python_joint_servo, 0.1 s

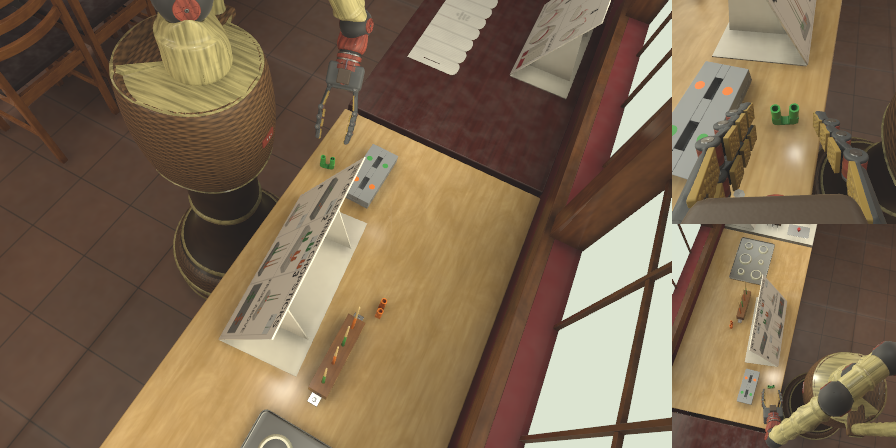R joints -41 -13 96 70 -45 65 155, 367 60 87, 12 -74 -67, -99 -16 0, 64. Torso joints 353. Base. Camera 607 -678 1021, -12 46 -88, 92 38 7
arm.servo_j([-0.713, -0.220, 1.681, 1.222, -0.777, 1.129, 2.712])
arm.gripper.move(0.064)
torso.move(0.353)
base.move(0.000, 0.000, 0.000)

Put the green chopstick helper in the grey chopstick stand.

arm.servo_j([-0.695, -0.209, 1.686, 1.227, -0.798, 1.110, 2.721])
